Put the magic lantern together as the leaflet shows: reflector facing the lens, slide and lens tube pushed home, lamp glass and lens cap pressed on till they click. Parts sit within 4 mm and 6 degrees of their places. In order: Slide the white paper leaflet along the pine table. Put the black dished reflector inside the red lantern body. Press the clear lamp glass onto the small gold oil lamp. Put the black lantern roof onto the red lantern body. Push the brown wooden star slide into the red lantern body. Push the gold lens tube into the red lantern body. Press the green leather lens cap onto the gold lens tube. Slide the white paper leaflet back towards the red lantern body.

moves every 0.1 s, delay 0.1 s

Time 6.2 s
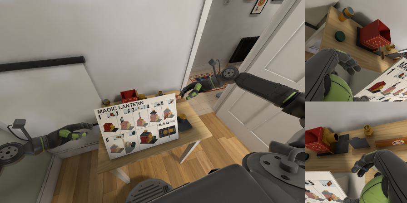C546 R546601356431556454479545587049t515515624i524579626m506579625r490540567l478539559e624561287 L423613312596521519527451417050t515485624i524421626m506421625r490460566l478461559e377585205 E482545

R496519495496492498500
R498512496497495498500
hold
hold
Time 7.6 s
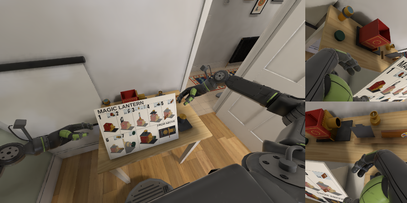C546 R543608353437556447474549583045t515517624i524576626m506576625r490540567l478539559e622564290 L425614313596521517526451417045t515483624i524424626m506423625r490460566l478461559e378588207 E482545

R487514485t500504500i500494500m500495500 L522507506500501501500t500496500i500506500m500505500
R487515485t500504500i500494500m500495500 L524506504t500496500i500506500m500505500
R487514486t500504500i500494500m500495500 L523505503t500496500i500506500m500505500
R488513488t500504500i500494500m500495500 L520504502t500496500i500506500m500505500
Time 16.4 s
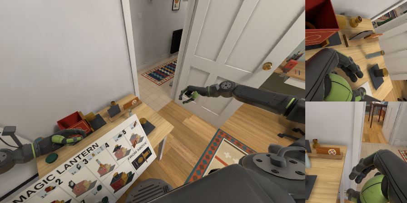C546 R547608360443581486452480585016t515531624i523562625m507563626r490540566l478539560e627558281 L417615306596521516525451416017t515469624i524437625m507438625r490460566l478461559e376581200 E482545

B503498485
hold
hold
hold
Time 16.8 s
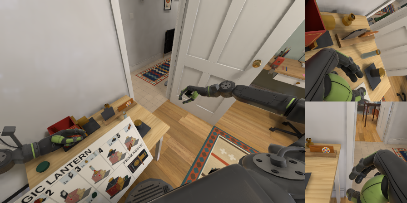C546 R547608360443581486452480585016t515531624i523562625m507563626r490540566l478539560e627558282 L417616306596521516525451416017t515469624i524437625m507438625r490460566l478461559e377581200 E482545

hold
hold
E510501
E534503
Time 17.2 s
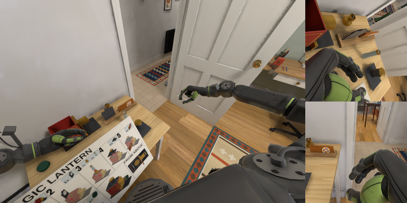C546 R548608360442581487453480586016t515531624i523562625m507563626r490540566l478539560e627558281 L418616307596521515524451416017t515469624i524437625m507438625r490460566l478461559e376581202 E482545

E567505
E598508
E615509
E614509
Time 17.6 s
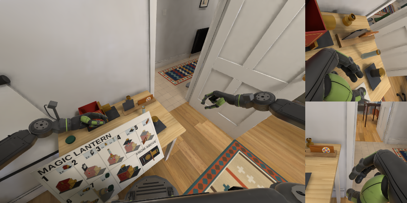C548 R590608335442581508486480597016t515531624i523562625m507563626r490540566l478539560e637558233 L450615331596521481493451413017t515469624i524437625m507438625r490460566l478461559e374580247 E503547

E595508
E562505
hold
hold
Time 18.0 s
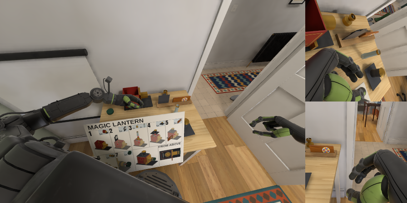C549 R619607300447581527518480596016t515531624i523562625m507563626r490540566l478539560e630557188 L485614342584521450465451420017t515469624i524437625m507438625r490460566l478461559e386580287 E522549

hold
hold
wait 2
L504492495502500504500t500504500i500496500m499496500
L509483493504500510500t500514500i500486500m499485500
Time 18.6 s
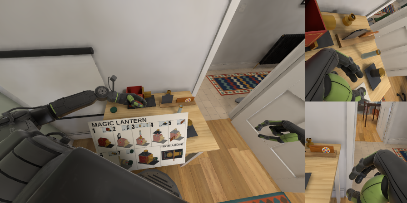C549 R620607298448581527520480596016t515531624i523562625m507563626r490540566l478539560e629557186 L487614342583522449465451420017t515469624i524437625m507438625r490460566l478461559e386578289 E522549

L515476493506500514500
L519473495507500516500
L522474500507500517500
L524476505507500517500
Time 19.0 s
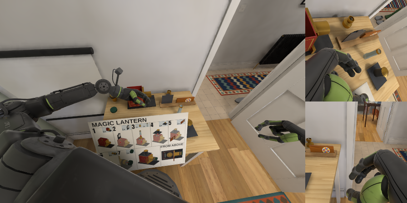C549 R620607298448581527520480596016t515531624i523562625m507563626r490540566l478539560e629557187 L493604340576544452475452416044t515482624i524424625m506423625r490460566l478461559e389574297 E522549

L526479510508499517500
L527483513508499517500
L527486515508500517500
L526490517508500517500
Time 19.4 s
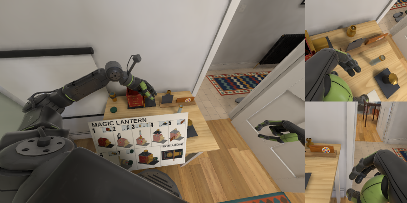C549 R620607298448581527520480596016t515531624i523562625m507563626r490540566l478539560e629557186 L503597346562567459487457411045t515483624i524424625m506423625r490460566l478461559e407579313 E522549

L526494518508500518500
L525497519508500518500
L524501520508499517500
L523505521508499517500
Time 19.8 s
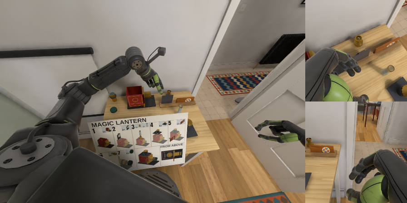C550 R620607298448581527520480596016t515531624i523562625m507563626r490540566l478539560e629557186 L514595356542585468498466406045t515483624i524423625m506423625r490460566l478461559e428575325 E522549

L521508521508500517500
L520511521508500517500
L518514521508499517500
L517517521508499517500
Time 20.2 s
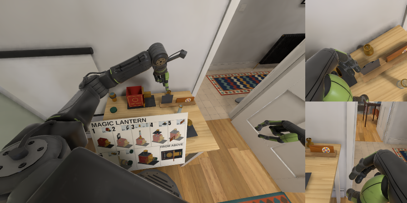C550 R619607298448581527520480596016t515531624i523562625m507563626r490540566l478539560e628557186 L522600366519596479506477403045t515483624i524423625m506423625r490460566l478461559e447571330 E522549

L515520520508500517500
L513521518507500516500
L510521516507500515500
L509520514507500513500
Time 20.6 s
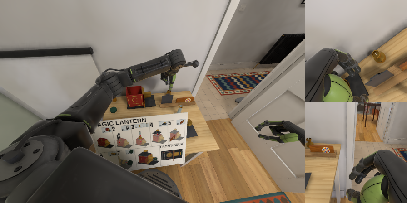C550 R619607298448581527520480596016t515531624i523562625m507563626r490540566l478539560e628557186 L527608376493599489510490401045t515483624i524423625m506423625r490460566l478461559e463568330 E522549

L506516510505500510500
L503511505503500507500
R501501497 L501506501502500503500
hold
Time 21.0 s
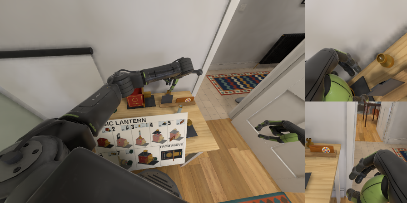C550 R619607298448581527520480596016t515531624i523562625m507563626r490540566l478539560e628557186 L528613381479598496511498401045t515483624i524423625m506423625r490460566l478461559e469569328 E522549

L500501498
hold
L501502497t500494500i500505500m500505500
L502511495499500500500
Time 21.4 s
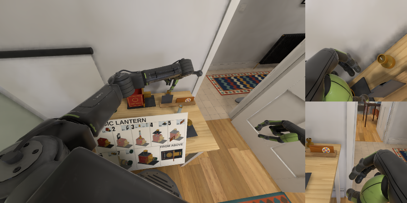C550 R619607298448581527520480596016t515531624i523562625m507563626r490540566l478539560e628557186 L528614381480598496511498401045t515483624i524424625m506423625r490460566l478461559e469569328 E522549

L502522493i500505500m500505500e505508498
L501526494499500501500t500496500i500505500m500505500
L499524495t500497500i500505500m500505500
L498522496t500497500i500505500m500505500
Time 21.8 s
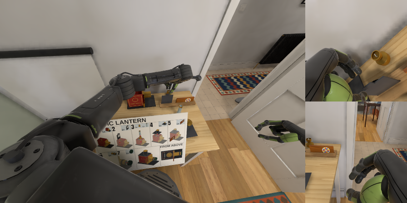C550 R619607298448581527520480596016t515531624i523562625m507563626r490540566l478539560e628557186 L529623380479598494511497401031t515476624i524431625m506430625r490460566l478461559e470573327 E522549

L497517497t500496500i500505500m500505500
L498510497t500496500i500505500m500505500
Lt500496500i500505500m500505500
Lt500496500i500505500m500505500
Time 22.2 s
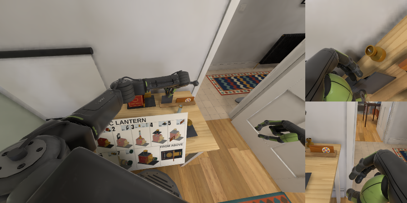C550 R619607298448581527520480596016t515531624i523562625m507563626r490540566l478539560e628557186 L528629379479598494511497401021t515472624i524437626m506436626r490460566l478461559e469576327 E522549

Lt500496500i500506500m500505500
Lt500496500i500506500m501505500
Lt500496500i500506500m501505500
Lt500496500i500506500m500506500
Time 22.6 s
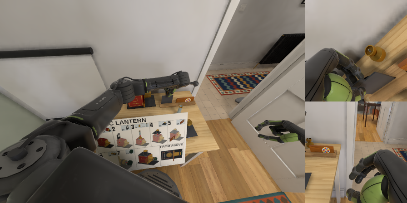C550 R619607298448581527520480596016t515531624i523562625m507563626r490540566l478539560e628557186 L528629379479598495511497401009t515467624i524444626m506443626r490460566l478461559e469576327 E522549

Lt500496500i500505500m500506500
Lt499495500
Lt499495500
Lt500493498i499506498m499504498
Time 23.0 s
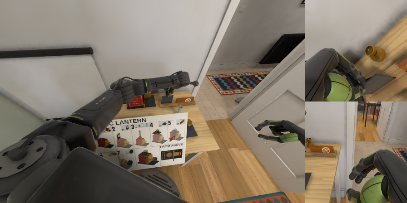C550 R619607298448581527520480596016t515531624i523562625m507563626r490540566l478539560e628557186 L528629379479598495511497401001t515464625i524448626m507448626r490460566l478461559e469576327 E522549

Lt502487495i498509497m499507496r500500498l501500498
Lt502481492i497512495m499510494r500500497
Ll501499497
Lt502479492i496512495m499510495r500500497
Lr500500497l501500498
Lm498509496l500500498
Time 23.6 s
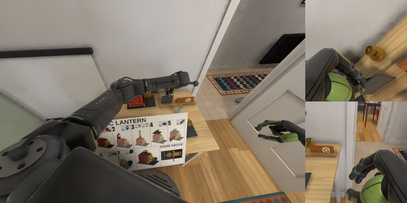C550 R619607298448581527520480596016t515531624i523562625m507563626r490540566l478539560e628557186 L528629379479598495511497401000t516463624i525450626m507450625r490460562l479460556e470576327 E522549

Lr500500497l500500498
R506500500501502499500 L500493498
R516497505503505497500 L500482498t502479492r500499497l500499498
R524490509505508496500 L497471498500503500500
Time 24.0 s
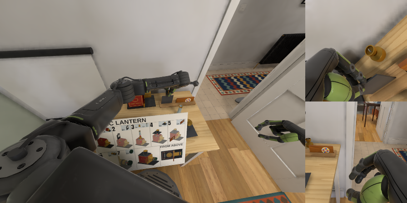C550 R621607299450581529522479595016t515531624i523562625m507563626r490540566l478539560e628557186 L528627379479598495511497401000t516463624i526450626m506450625r490460559l479460554e469574327 E522549

R528482511506511494500 L491464498500508500500
R522476507507513493500 L485464498500512499500t503479492i495510496r500499499l500499498
R506472497506512494500 L481468498500513500500e468486506
R494472490506511494500 L479471498500514500500e469486505
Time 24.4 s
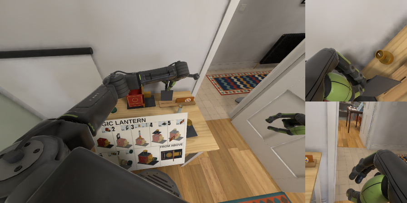C550 R631598304463582544535469588016t515531624i523562625m507563626r490540566l478539560e627554183 L523613379479598498498497400000t515463624i524451625m506450626r490459557l478459552e458568330 E522549

R489480488506509495500 L480476498500513500500r499499499
R486489488504506497500 L483480498500512500500
R485494489503505498500 L484483498500511500500
R486494489503505498500 L479480499500513500500
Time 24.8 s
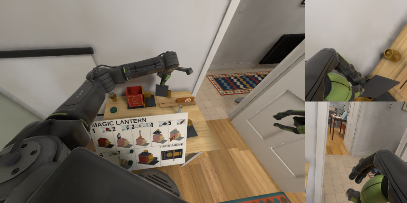C549 R625589301475581553543460581016t515531624i523562625m507563626r490540566l478539560e625548176 L515603380479598502478498402000t515463624i523451625m506450626r490458556l478458551e446564331 E522549

R488495489503505498500 L471476499500516500500
R491497492502504498500 L465475498500518500500
R496499496 L462478498500519499500
L462481499500519499500
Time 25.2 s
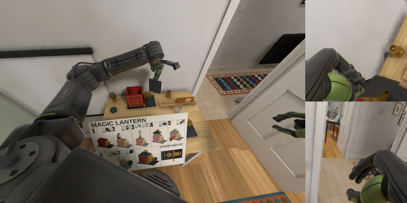C549 R620587298481580557547456577016t515531624i523562625m507563626r490540566l478539560e623547173 L501593380480598508455498411000t515463624i523451625m506450626r490458556l478458551e427560328 E522549

L461484499500518500500e459495483
L460487499500518500500e461495481
L459490499501519500500
L458496499501519500500
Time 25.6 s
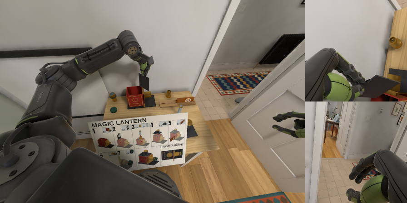C550 R620587298481580557547456577016t515531624i523562625m507563626r490540566l478539560e623547173 L484586381484598513432499427000t515463624i523451625m506450626r490458556l478458551e408557319 E522549

R500501497501500500500 L457501499500518499500
R501502498 L461508499500517500500
L467513499500516500500
L476514499500513500500
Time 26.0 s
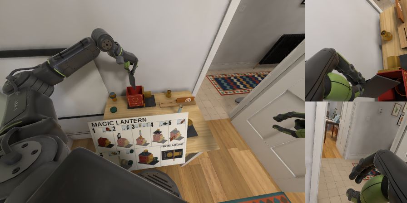C549 R621587298481579558547455576016t515531624i523562625m507563626r490540566l478539560e624547173 L466588382489598518414500448000t515463624i523451625m506450626r490458556l478458551e397558309 E522549

L484511499500510500500
L492507498
L498503498500502500500
hold
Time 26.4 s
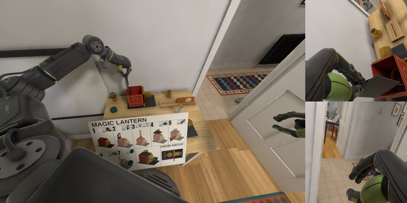C549 R621587298481579558547456576016t515531624i523562625m507563626r490540566l478539560e624547173 L460592382491598519409500459000t515463624i523451625m506450626r490458556l478458551e394559306 E522549

hold
L503503497502499498500i498510496m499510494r500499500
L504506496503499497500
L503508496503499497500
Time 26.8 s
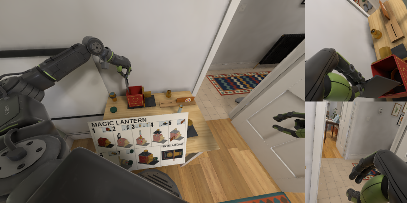C550 R621587298481579558547456577016t515531624i523562625m507563626r490540566l478539560e623547173 L460593382493598521409503459000t515463624i524451625m505450626r490458556l478458551e393559305 E522549

L502508496502500498500
L501506497501503499500
L501504497500507500500
L500503498500510500500
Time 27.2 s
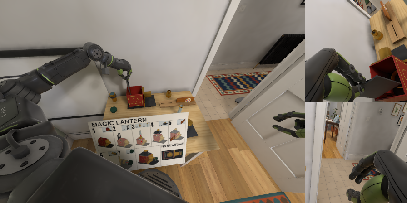C549 R621587298481579558547455576016t515531624i523562625m507563626r490540566l478539560e623547173 L461596381497597523408506462000t515463624i524451625m505450625r490457556l478458551e392560304 E522549

L499502497500512500500
L499501497500512500500
L499501497500511500500
L500500497500508500500
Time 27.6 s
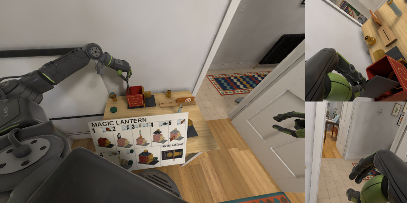C549 R621587298481579558547456576016t515531624i523562625m507563626r490540566l478539560e623547173 L460598381501597523403506478000t515463624i524451625m505450625r490457556l478458551e393561305 E522549

L500500497500505500500
L501500498500503500500
hold
L501499498
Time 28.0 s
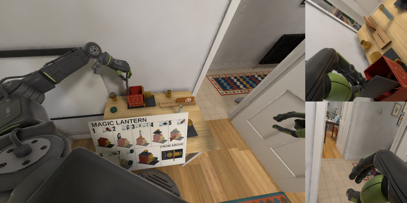C549 R621587298481579558547456576016t515531624i523562625m507563626r490540566l478539560e623547173 L460598381502597523401506486000t515463624i524451625m505450625r490457556l478458551e393561305 E522549

hold
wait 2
L500506498500499500500
L500514498500498500500
L500522498e504506503
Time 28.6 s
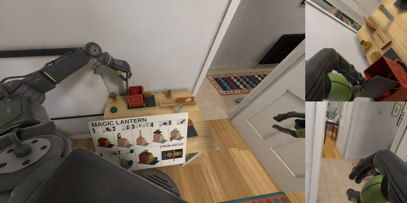C549 R621587298481579558547456576016t515531624i523562625m507563626r490540566l478539560e623547173 L460600381502597523401506485000t515463624i524451625m505450625r490457556l478458551e393562305 E522549

L501526498e506505506
L501526498500500504500e509507509
L502523498499500509500t504478491e514509514
L504518498498500513500e517509516
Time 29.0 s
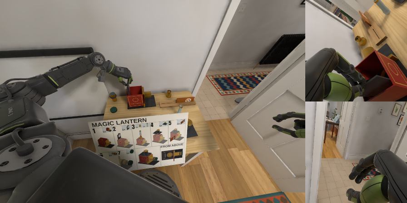C549 R621587298481579558547456576016t515531624i523562625m507563626r490540566l478539560e624547173 L460611381498598522401502484000t515463624i524451625m505450625r490457556l478458551e394563306 E522549

L504515498498500515500
L504513498498500516500
L503512498498500516500
L502510498499500514500
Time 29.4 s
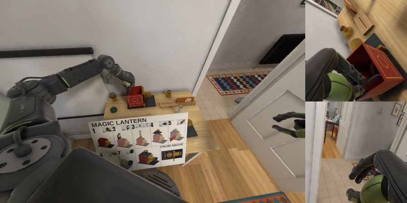C550 R621587298481579558547456577016t515531624i523562625m507563626r490540566l478539560e623547173 L460618381476595519403479484000t515464625i524451625m505451625r490457556l478458551e401565312 E522549

L502510498499500512500
L501511498499500508500
L500512498t503477491i496510496m501508496
L499512498
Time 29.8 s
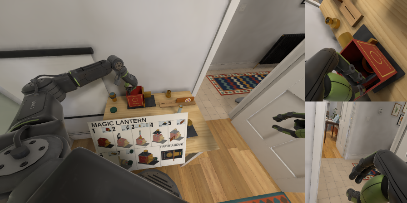C550 R620587298481579558547456576016t515531624i523562625m507563626r490540566l478539560e623547173 L460623381463591517407465485000t516464625i524451625m505451625r490457556l478458551e404566315 E522549

L499511498
Li498509496m498507496
L498503497
hold
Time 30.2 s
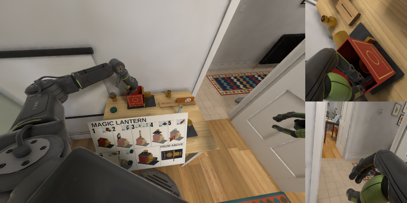C550 R620587298481579558547456576016t515531624i523562625m507563626r490540566l478539560e623547173 L460626381463591517407465485000t516464625i523451625m507451625r490457556l478458551e405567315 E522549

hold
L501500498t502482493i499507497m500506497
L502499499t501494498i500502499m500502499
L502499498t500501500i500499501m500499500
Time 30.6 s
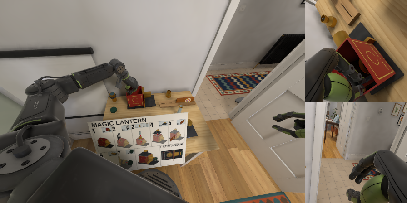C550 R621587298481579558547456576016t515531624i523562625m507563626r490540566l478539560e623547173 L461627381463591517407465485000t516465625i524451625m506451625r490457556l478458551e405567315 E522549

Lt500502500i500496501m500496500
L501499498t500504499i500493501m500494500
Lt499506499i500487500m500490500r500501502l500502504
Li501485499r500502506l500501503
